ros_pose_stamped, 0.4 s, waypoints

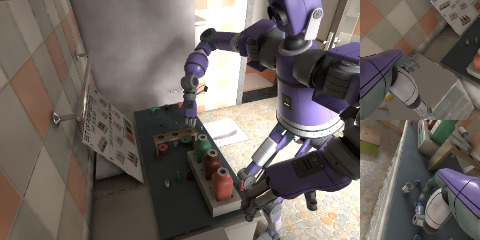R 360 -248 834, 0 0 -100, 46 89 0, 0, tips 18 34 106, 19 56 108, 6 43 69, -10 41 61. L 492 393 1123, 0 0 -100, -89 46 0, 96, tips 15 12 123, 21 -106 124, 4 -106 125, -13 -107 122. Base. Camera 744 548 1497, -30 -76 -57, -92 40 -5
right_pose: {position: {x: 0.3596, y: -0.2478, z: 0.8345}, orientation: {x: -0.237, y: -0.972, z: 0.002, w: 0.000}}
right_gripper: {position: 0.0004}
right_thumb: {thumb_x: 0.0176, thumb_y: 0.0343, thumb_z: 0.1061}
right_index: {index_x: 0.0189, index_y: 0.0561, index_z: 0.1085}
right_middle: {middle_x: 0.0063, middle_y: 0.0433, middle_z: 0.0687}
right_ring: {ring_x: -0.0099, ring_y: 0.0414, ring_z: 0.0607}
left_pose: {position: {x: 0.4919, y: 0.3933, z: 1.1235}, orientation: {x: 0.519, y: -0.855, z: -0.002, w: 0.000}}
left_gripper: {position: 0.0960}
left_thumb: {thumb_x: 0.0150, thumb_y: 0.0120, thumb_z: 0.1231}
left_index: {index_x: 0.0211, index_y: -0.1057, index_z: 0.1242}
left_middle: {middle_x: 0.0040, middle_y: -0.1062, middle_z: 0.1253}
left_ring: {ring_x: -0.0125, ring_y: -0.1069, ring_z: 0.1215}
base: {forward: 0.0000, left: 0.0000, turn_left: 0.000}

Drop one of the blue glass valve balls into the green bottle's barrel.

right_pose: {position: {x: 0.3431, y: -0.2463, z: 0.8325}, orientation: {x: -0.236, y: -0.972, z: 0.002, w: 0.001}}
right_gripper: {position: 0.0000}
right_thumb: {thumb_x: 0.0184, thumb_y: 0.0353, thumb_z: 0.1051}
right_index: {index_x: 0.0194, index_y: 0.0531, index_z: 0.1070}
right_middle: {middle_x: 0.0063, middle_y: 0.0433, middle_z: 0.0686}
right_ring: {ring_x: -0.0099, ring_y: 0.0415, ring_z: 0.0606}
left_pose: {position: {x: 0.4918, y: 0.3934, z: 1.1235}, orientation: {x: 0.519, y: -0.855, z: -0.002, w: 0.000}}
base: {forward: -0.0001, left: -0.0001, turn_left: 0.000}
